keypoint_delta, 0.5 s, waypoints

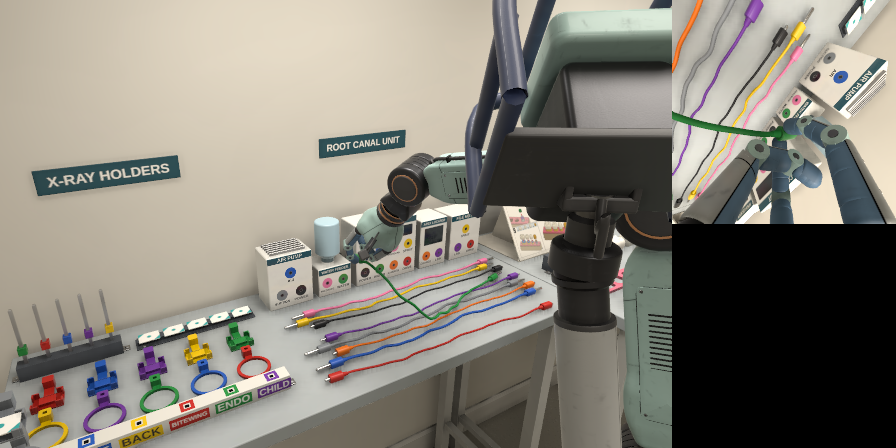R 46 404 856, -34 81 48, -47 -59 65, 20, tips 0 28 102, 12 1 144, -13 1 145. Base. Camera 553, -1 36 93, 100 2 0

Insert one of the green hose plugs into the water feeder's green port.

R497579552509492518528510502t500500499i482497490m519496490
